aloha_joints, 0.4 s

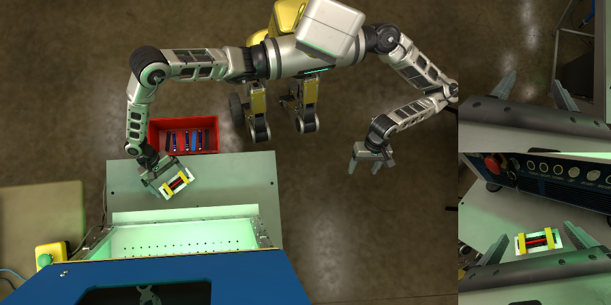R joints -5 127 -56 100 -143 -40 55, 347 -522 93, 63 32 -71, 45 -90 0, 110. L joints 61 48 -61 132 -132 91 60, 436 142 115, 55 -12 -83, -21 -98 0, 72. Torso joints 302. Base. Camera 439 -352 1284, -13 4 -99, 20 98 1
[1.057, 0.836, -1.066, 2.296, -2.296, 1.586, 1.048, 0.65, -0.083, 2.208, -0.983, 1.749, -2.497, -0.700, 0.951, 1.00, 0.302, 0.000, 0.000, 0.000]

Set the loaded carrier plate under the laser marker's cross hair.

[1.057, 0.836, -1.066, 2.296, -2.296, 1.585, 1.048, 0.65, -0.097, 2.092, -0.977, 1.742, -2.488, -0.622, 0.865, 1.00, 0.302, 0.000, 0.000, 0.000]
